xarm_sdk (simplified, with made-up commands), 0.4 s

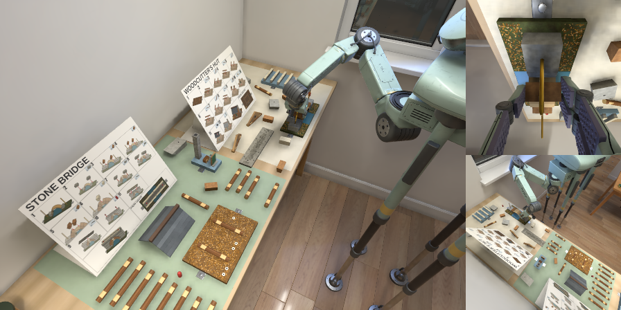R 609 35 79, 17 -55 -82, 96 29 0, 47. Base. Camera 102 983 887, 48 -50 -72, -72 -69 0
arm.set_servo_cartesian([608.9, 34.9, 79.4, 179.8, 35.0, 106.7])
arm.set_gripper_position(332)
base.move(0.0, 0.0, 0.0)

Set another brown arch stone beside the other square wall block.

arm.set_servo_cartesian([610.1, 26.7, 57.1, 179.7, 35.0, 106.7])
arm.set_gripper_position(270)
base.move(0.1, 0.0, 0.0)
